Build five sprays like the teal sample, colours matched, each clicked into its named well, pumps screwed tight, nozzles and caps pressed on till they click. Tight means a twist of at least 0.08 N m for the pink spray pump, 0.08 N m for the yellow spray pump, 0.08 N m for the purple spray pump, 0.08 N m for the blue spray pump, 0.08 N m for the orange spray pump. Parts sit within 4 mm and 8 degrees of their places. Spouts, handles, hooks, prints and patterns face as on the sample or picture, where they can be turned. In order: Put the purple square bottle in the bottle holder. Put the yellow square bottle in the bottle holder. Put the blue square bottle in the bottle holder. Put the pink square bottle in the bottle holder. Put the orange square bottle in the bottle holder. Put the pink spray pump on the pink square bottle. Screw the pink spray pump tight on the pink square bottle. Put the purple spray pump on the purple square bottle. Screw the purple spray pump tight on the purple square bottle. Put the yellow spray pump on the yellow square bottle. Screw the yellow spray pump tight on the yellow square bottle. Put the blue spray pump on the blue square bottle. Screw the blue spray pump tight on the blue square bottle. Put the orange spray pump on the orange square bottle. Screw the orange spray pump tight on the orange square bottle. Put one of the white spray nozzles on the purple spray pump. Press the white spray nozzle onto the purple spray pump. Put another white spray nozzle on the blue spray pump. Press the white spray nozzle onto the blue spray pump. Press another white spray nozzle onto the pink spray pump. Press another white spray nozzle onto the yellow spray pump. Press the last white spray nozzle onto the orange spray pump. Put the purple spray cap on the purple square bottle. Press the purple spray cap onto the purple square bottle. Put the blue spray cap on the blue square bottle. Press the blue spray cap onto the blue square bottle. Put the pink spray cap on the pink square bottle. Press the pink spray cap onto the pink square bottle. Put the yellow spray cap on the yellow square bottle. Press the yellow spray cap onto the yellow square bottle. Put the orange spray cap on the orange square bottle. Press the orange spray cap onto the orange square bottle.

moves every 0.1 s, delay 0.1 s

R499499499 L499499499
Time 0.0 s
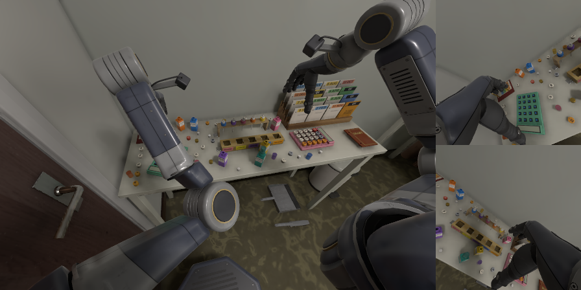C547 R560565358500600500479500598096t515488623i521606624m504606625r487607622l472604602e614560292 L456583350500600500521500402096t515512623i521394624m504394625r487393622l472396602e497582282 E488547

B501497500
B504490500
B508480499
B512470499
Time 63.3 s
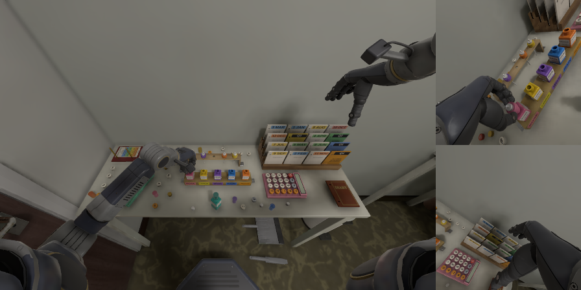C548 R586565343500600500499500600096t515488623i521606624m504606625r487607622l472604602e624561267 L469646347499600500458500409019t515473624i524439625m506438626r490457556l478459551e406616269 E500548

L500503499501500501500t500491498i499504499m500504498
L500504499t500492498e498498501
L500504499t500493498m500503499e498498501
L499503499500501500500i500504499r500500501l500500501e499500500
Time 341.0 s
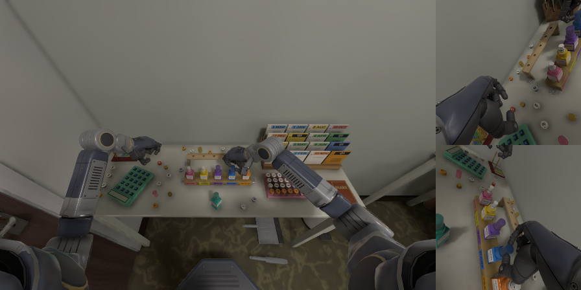C548 R517647348499600501423499564011t518529607i519564608m507545562r490543556l478542551e594612279 L431635352500600500451500413014t517474606i517432608m507457574r490460565l478461559e408620263 E500548

Rt499498500m500499507r500497503l501497503
Ri499502499m500499509r500498506l501498505
R500495499m500499507r500499504
R500488499m500500505r500500503l500500503
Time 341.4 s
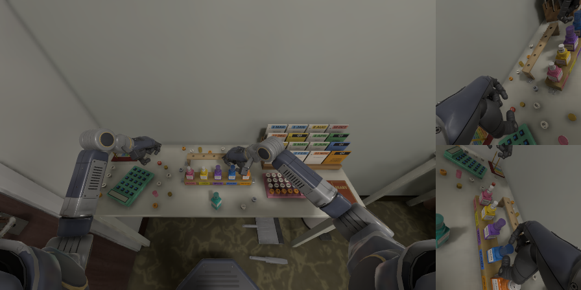C548 R517647348499600501423499564015t517526607i518568608m507544570r490540560l479539554e594612279 L431635352500600500451500413014t517474606i517432608m507457574r490460565l478461559e408620263 E500548

R500487499r500500502l500501503
R501493499r500500502l500500503
Rr500500502l500500502
Ri500499500r500500502l500500502
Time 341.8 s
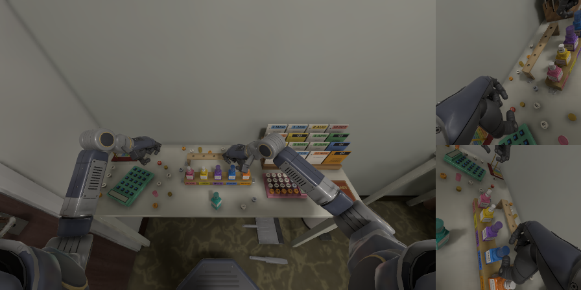C548 R518643348499600501423499564015t517526607i517568608m507544574r490541563l478539558e594611280 L431635352500600500451500413014t517474606i517432608m507457574r490460565l478461559e408620263 E500548

R500499499r500500502
R496500502501500497500m500500501r500500502l501500501e499493509
R489501507504500491500
R488502508504500490500
R494502504
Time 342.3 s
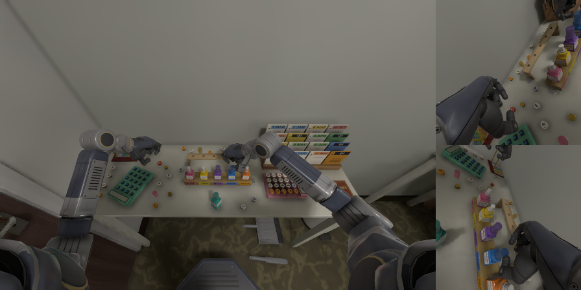C548 R516644349503600502423501564014t517526607i517567608m507544574r490541565l479539560e593609285 L431635352500600500451500413014t517474606i517432608m507457574r490460565l478461559e408620263 E500548

R499503500500500498500
R502505498498500497500
R503507498497500496500
R502509498497501496500
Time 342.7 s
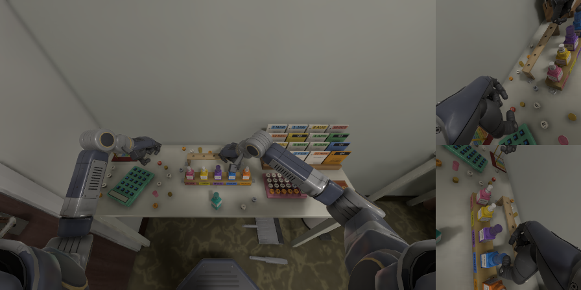C548 R514645351512599504423507564014t517527606i517567608m507544574r490541566l479539560e591607288 L431635352500600500451500413014t517474606i517432608m507457574r490460565l478461559e408620263 E500548

R502511498497501497500
R503513499496500497500t501498503
R503514499497500497500
R503514499498500498500t502497505
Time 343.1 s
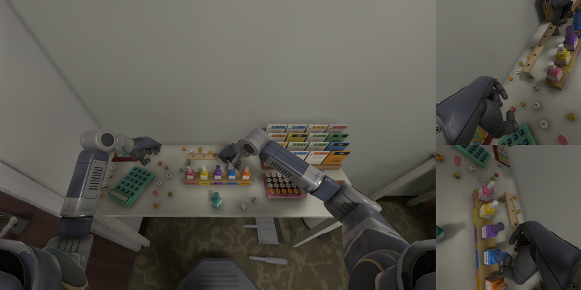C548 R515647351517599499424513564012t516528603i517567608m507544574r490541566l479539560e589606292 L431636352500600500451500413014t517474606i517432608m507457574r490460565l478461559e408620264 E500548

R502514498t501496506
R502513499500500501500t502495507
R501510499502500503500t502495508
R500505499505499506500
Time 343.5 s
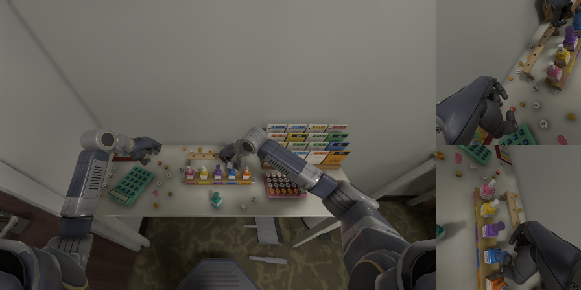C548 R515647352518598498425515564012t517528602i517567608m507544574r490541566l479539560e589605293 L431636353500600500451500413014t517474606i517432608m507457574r490460565l478461559e408620264 E500548

R500500499507499508500t501495508
R499496499508499509500t501495507
R499495498506499507500
R500497498t500496503
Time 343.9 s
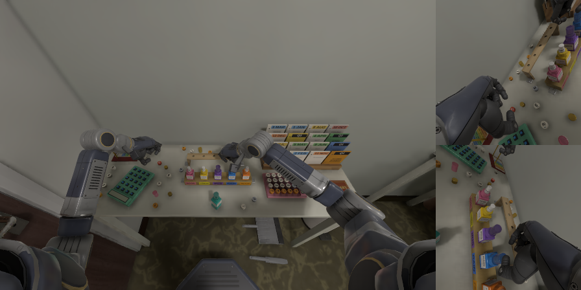C548 R514645352510599506423504564014t518526607i517567608m507544574r490541566l479539560e591609286 L431636352500600500451500413014t517474606i517432608m507457574r490460565l478461559e408620263 E500548

R500500498502500501500
R501500498501500501500t500498500
Rt500499499
Rt500500498
